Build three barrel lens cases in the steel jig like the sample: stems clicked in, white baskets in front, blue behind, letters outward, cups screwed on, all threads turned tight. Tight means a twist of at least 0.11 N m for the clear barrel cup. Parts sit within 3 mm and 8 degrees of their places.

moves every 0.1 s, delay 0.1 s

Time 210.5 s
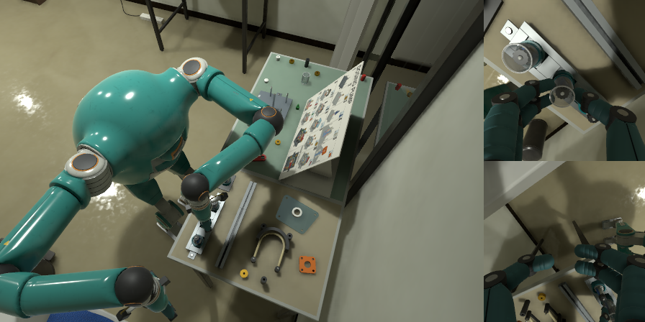C560 R450716266500600500433500574024t500479630i512520631m488520631e376663267 L472729325499600499515500401023t500519645i512479646m488480647e521677383

L500501501499557500500
L500501501500557500500
L500501501500557499500
L501501501500558499500
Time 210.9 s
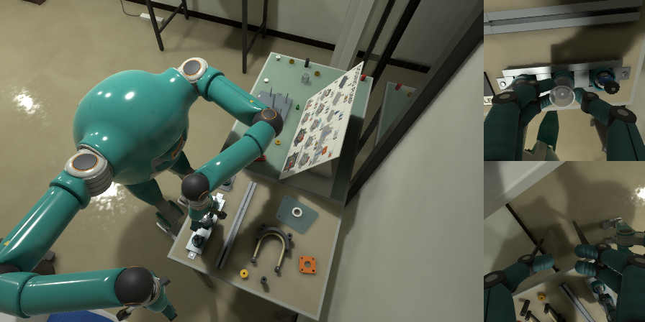C560 R450716266500600500433500574024t500479630i512520631m488520631e376663267 L472729326499600500435499424023t500519645i512479646m488480647e521679383

L501501501500558500500
L501501501500557500500
L501501500499557500500
L501501500499557500500
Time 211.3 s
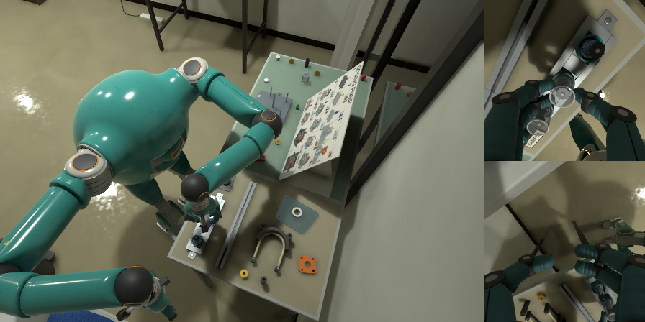C560 R450716266500600500433500574024t500479630i512520631m488520631e376663267 L472729326499600501400499501023t500520645i512479646m488480646e521680383

L502501500500558500500
L502501500500557499500
L501502500500557499500
L501502499499556500500
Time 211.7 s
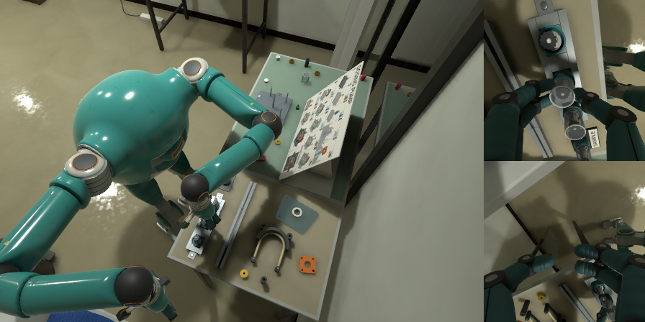C560 R450716266500600500433500574024t500479630i512520631m488520631e376663267 L472729326500600501436499577023t500520645i512480646m488480646e520681382

L501502499499549500500
L501501499500540500500
L501501498500529500500
L501501498500520500500
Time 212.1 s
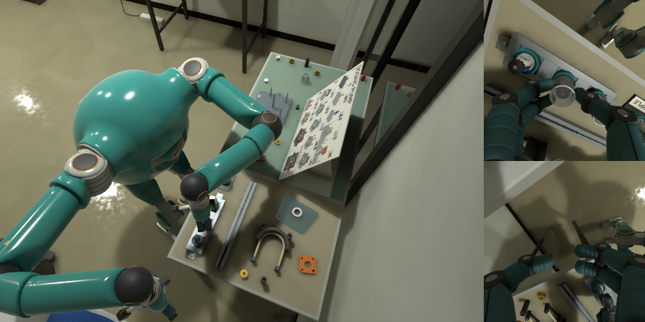C560 R450716266500600500433500574024t500479630i512520631m488520631e376663267 L473729326501600501498499600023t500520645i512479646m488481646e520682382

L500501499499510500500
hold
hold
R500493500 Lt500488496i500509497m500509497
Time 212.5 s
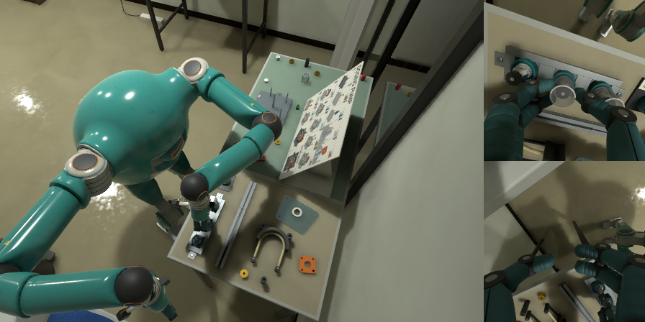C560 R450716266500600500433500574024t500479630i512520631m488520631e376663267 L473729326501600500511500599023t500520645i512479646m488481646e521682383

R500485500 L500500499t500496499i500503499m500503499
R500475499500501500500 Lt500501500i500499500m500499500
R499468499500502500500 Lt500502500i500498500m500498500
R498461498500502500500 Lt500503500i500497500m500496500
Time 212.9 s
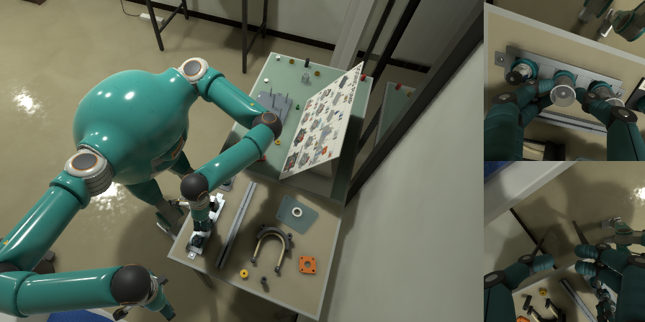C560 R450707266500600500434500575024t500479630i512520631m488520631e377661267 L473729326501600500511500599026t500522645i512478646m488480646e521682383

R497457496500503500500 L500498500t500504500i500496500m500495500
R495461492 L500491500t500510500i500490500m500489500
R493470489500502501500 L502484501i500492500
R490484486 L509481510501498500500e507483509
